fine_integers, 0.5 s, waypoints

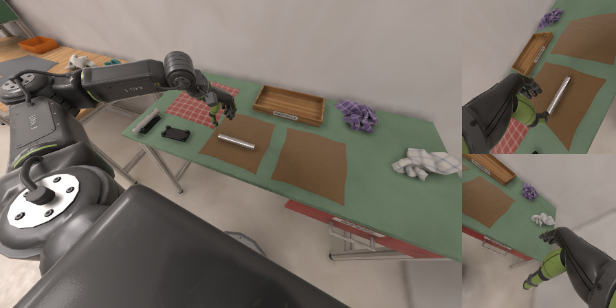R 289 -427 1115, 0 1 -100, 100 0 0, 96, tips 15 -12 123, 21 106 124, 4 106 125, -13 107 122, -28 104 102. L 437 249 1012, 0 1 -100, -91 42 1, 45, tips 15 -17 124, 21 -77 125, 4 -77 125, -13 -77 121, -27 -79 109. Base. Head 28 55. Camera 82 27 1392, 51 27 -82, 47 -88 0
28901,-42692,111492,-22192,-22193,-86,9600,1492,-1202,12307,2112,10563,12424,394,10632,12533,-1256,10667,12163,-2816,10435,10223,43689,24857,101248,-16923,26422,147,4458,1484,-1711,12417,2073,-7665,12517,420,-7673,12516,-1269,-7693,12135,-2743,-7859,10933,0,0,0,4869,9611

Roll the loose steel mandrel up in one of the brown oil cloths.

29153,-41930,111717,-22215,-22216,19,9600,1492,-1200,12307,2112,10562,12425,393,10631,12533,-1256,10665,12164,-2816,10434,10224,43925,25547,100973,-16956,26468,69,4466,1540,-1659,12426,2066,-7752,12579,380,-7719,12445,-1266,-7697,12132,-2747,-7874,10932,2918,10284,441,4875,9605
